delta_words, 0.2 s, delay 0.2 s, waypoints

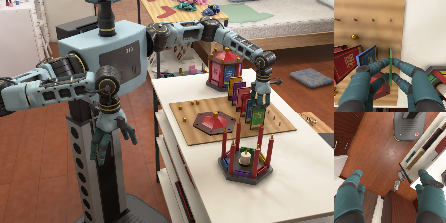R -166 665 903, 0 100 0, 68 0 74, 112, tips 19 -66 131, 19 66 131, -19 66 131, -19 -66 131. L 396 850 1451, 0 100 0, 21 0 -98, 0, tips 19 9 130, 19 -7 131, -19 -7 131, -19 9 131. Base. Camera 979, -1 51 86, 100 1 0

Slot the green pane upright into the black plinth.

R near 1 tipaway 0 L up 26 tipaway 0t500487494i500520488m500520488r500479489 B500500499
